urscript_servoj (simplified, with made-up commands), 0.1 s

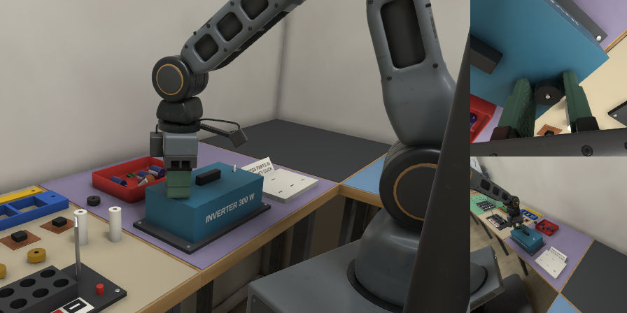R joints -31 14 119 -1 47 147, 387 196 91, 1 -1 -100, -90 43 -1, 32. Torso joints 421. Base. Camera -208 537 378, 75 -58 -32, -59 -80 7
servoj([-0.5437, 0.2376, 2.0802, -0.0127, 0.8186, 2.5625])
rq_move(168)
set_torso([0.421])
set_base([0.000, 0.000, 0.0000])

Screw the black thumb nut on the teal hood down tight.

servoj([-0.5402, 0.2402, 2.0769, -0.0091, 0.8241, 2.0594])
